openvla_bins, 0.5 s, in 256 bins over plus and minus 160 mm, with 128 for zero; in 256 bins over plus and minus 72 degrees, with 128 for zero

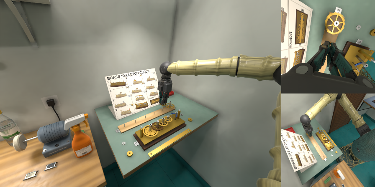R 159 53 776, 0 89 46, 53 39 -75, 6. Base. Camera 1350, 0 -89 -46

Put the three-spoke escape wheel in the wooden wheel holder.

128 136 131 128 128 128 0 128 128 128
